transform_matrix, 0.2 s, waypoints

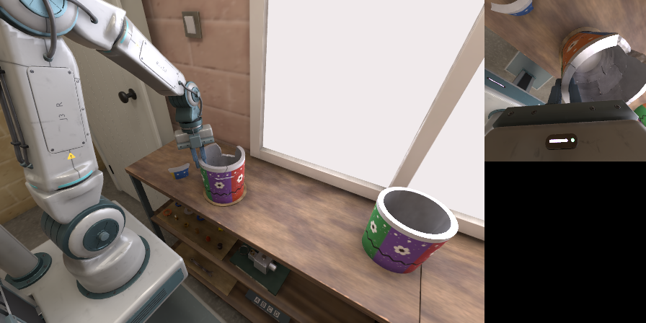R 401 31 147, -4 -15 -99, 80 -60 6, 13. Camera 35 -432 579, 63 50 -60, 61 -80 -2
matrix: 0.601 0.798 -0.039 0.401 0.787 -0.599 -0.147 0.031 -0.140 0.058 -0.988 0.147; gripper: 0.013

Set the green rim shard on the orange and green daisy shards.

matrix: 0.601 0.798 -0.038 0.401 0.787 -0.599 -0.147 0.030 -0.140 0.058 -0.988 0.147; gripper: 0.038
